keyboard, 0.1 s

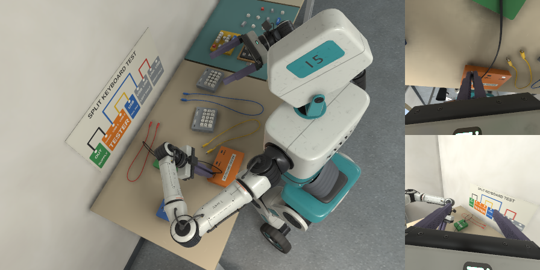R -55 814 726, -92 20 -33, -32 5 94, 128. L -141 1174 468, 52 85 -1, 2 0 100, 9. Base. Camera 2017, -12 87 48, 99 14 0

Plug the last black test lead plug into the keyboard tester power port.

L> r1 x9
